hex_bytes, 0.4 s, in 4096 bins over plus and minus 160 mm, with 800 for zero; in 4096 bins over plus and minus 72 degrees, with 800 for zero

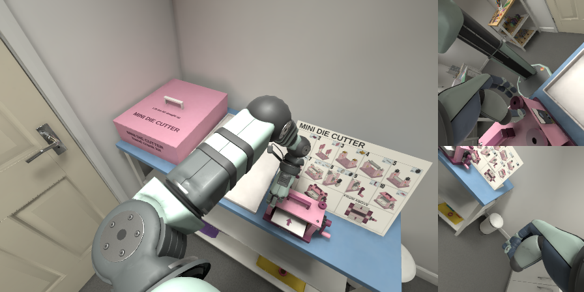R 514 513 -218, 0 100 0, 55 1 83, 0, tips 18 37 68, 15 38 104, 5 37 62, -9 34 56. L 188 631 361, 1 100 0, 51 -1 86, 35, tips 11 -14 104, 20 -61 105, 5 -62 105, -9 -34 51. Base. Head 54 46. Camera 756, 0 72 70, 100 0 0

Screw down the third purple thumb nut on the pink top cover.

7FF801801800800800FFF8008008008008008008008008008008008007FA80C8058007FF4219368157E580C80080080080D7F58018017FD818800800800800800
